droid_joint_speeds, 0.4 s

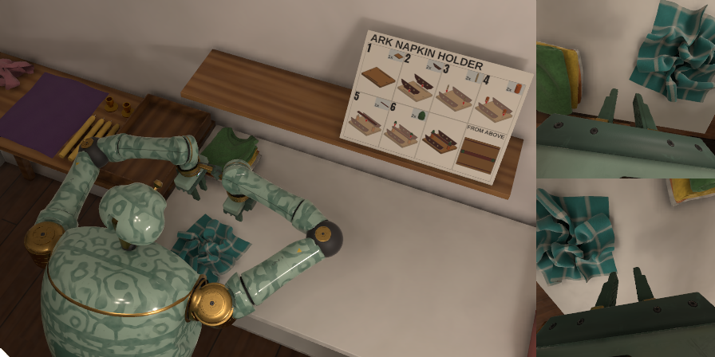R joints 133 44 -94 122 135 -107 28, 495 -161 117, 15 2 -99, 98 -12 15, 28. L joints 113 13 -73 100 133 -125 31, 520 -13 116, 11 -11 -99, -98 15 -13, 28. Torso joints 122. Base. Camera -498 -621 1648, 58 22 -78, 36 -93 1

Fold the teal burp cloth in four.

[-0.12, 0.15, -0.12, 0.18, 0.09, 0.02, 0.02, 0.75, -0.11, -0.09, -0.12, -0.02, 0.12, 0.04, -0.01, 0.74, 0.001, 0.000, 0.000, 0.000]
